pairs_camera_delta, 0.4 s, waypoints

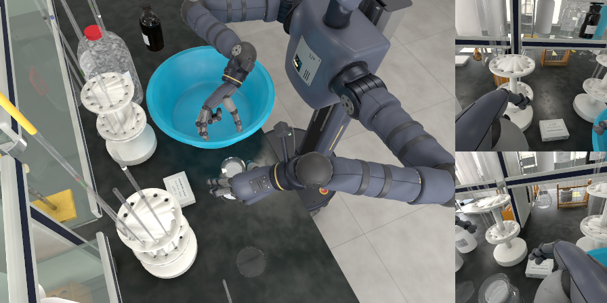R -15 -56 915, 19 94 27, -96 24 -13, 82, tips 15 -2 124, 23 95 125, 6 95 125, -10 40 66, -21 39 59. L 9 57 796, -36 -8 93, 84 -45 29, 96, tips 15 10 124, 23 -103 125, 6 -104 125, -10 -40 66, -21 -39 60. Camera 997, 0 -50 -87

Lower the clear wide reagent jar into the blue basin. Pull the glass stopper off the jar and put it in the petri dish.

R: position x=+22 y=+48 z=+6 rotation rx=+1.1 ry=+0.4 rz=+2.3 grip=-1 thumb thumb_x=+0 thumb_y=+1 thumb_z=+0 index index_x=+0 index_y=+0 index_z=+0 middle middle_x=+0 middle_y=+0 middle_z=+0 ring ring_x=+0 ring_y=+0 ring_z=+0 little little_x=+0 little_y=+0 little_z=+1 | L: position x=+19 y=+7 z=+59 rotation rx=-0.5 ry=+12.2 rz=+15.0 thumb thumb_x=+0 thumb_y=+0 thumb_z=+0 index index_x=+0 index_y=+0 index_z=+0 ring ring_x=+0 ring_y=+0 ring_z=+0 little little_x=+0 little_y=+0 little_z=+0
